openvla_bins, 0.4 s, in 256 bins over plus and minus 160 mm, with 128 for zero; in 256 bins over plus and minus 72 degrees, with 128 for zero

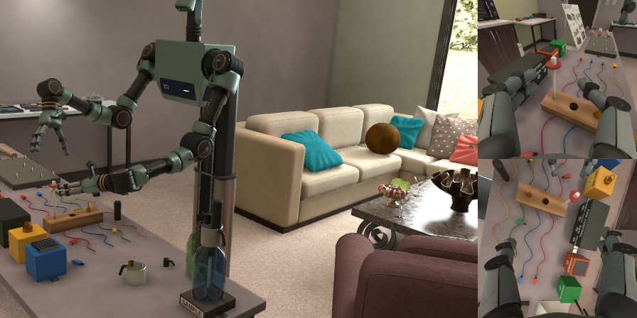R -695 -33 1707, 8 99 -12, -42 -8 -90, 126, tips 0 -75 146, 12 74 147, -12 74 147. L -590 97 1602, -91 10 41, 39 -18 90, 63, tips 0 41 146, 12 -39 147, -12 -40 147. Base. Camera 720, 7 -96 -26

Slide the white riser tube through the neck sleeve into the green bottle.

128 128 128 128 128 128 255 128 128 128 128 128 128 128 128 128 125 128 130 130 127 128 127 128 128 128 128 128 128 128 128 128 128 128 128
